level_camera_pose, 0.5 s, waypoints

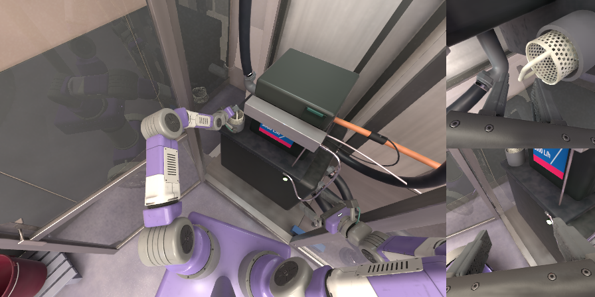R 342 701 191, -38 56 74, 89 1 46, 94. L 58 752 697, 48 46 75, -67 74 -3, 36. Camera 916, 0 86 52, 100 0 0
R585675298462556574589501546094 L515688424548546575433574497036

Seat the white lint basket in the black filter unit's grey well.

L508678414548546575433574497036
